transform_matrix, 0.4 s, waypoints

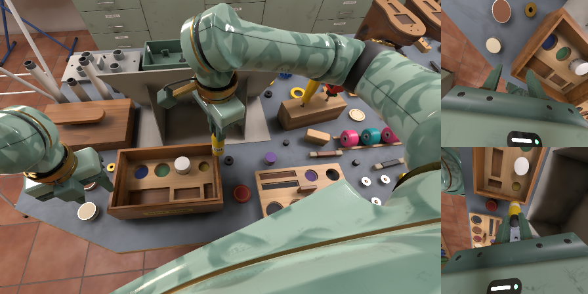R 367 -133 186, 0 0 -100, 99 12 -1, 18. L 373 158 122, -2 1 -100, 2 -100 -1, 51. Base. Head -25 60. Camera 123 -28 569, 46 -21 -86, -42 -91 0
right matrix: -0.122 0.993 -0.005 0.367 0.993 0.122 -0.004 -0.133 -0.003 -0.005 -1.000 0.186; gripper: 0.018
left matrix: 1.000 0.015 -0.017 0.373 0.015 -1.000 0.008 0.158 -0.017 -0.008 -1.000 0.122; gripper: 0.051
base: 0.000 0.000 0.000
head: -0.432 1.039

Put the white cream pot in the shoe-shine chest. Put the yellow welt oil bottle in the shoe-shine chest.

right matrix: -0.119 0.993 -0.001 0.376 0.993 0.119 0.007 -0.095 0.008 0.000 -1.000 0.162; gripper: 0.012
left matrix: 1.000 0.015 -0.017 0.373 0.015 -1.000 0.007 0.158 -0.017 -0.007 -1.000 0.122
